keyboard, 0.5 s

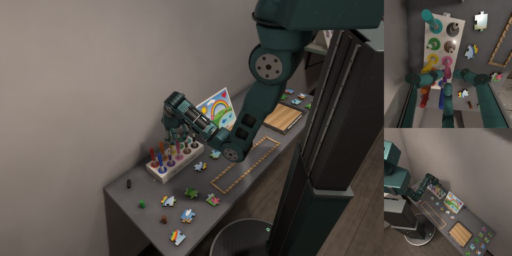R -115 714 784, 3 100 -1, 43 -2 -90, 25, tips 0 -21 153, 18 10 152, -18 10 152. Base. Camera 873, -4 64 77, 100 7 0

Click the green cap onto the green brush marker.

> a6 r13 s39 j1
